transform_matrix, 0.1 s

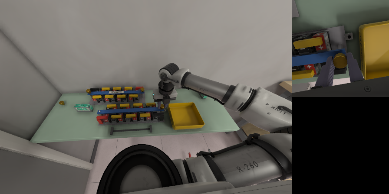R 568 -136 89, 0 0 -100, 3 -100 0, 26. Base. Head -6 48. Camera 248 -8 543, 66 -7 -75, -11 -99 0
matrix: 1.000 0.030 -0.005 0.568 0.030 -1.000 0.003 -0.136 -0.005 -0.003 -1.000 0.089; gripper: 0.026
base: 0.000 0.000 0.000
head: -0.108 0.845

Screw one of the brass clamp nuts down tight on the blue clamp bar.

matrix: 0.893 -0.451 -0.006 0.568 -0.451 -0.893 -0.003 -0.137 -0.004 0.005 -1.000 0.089; gripper: 0.000
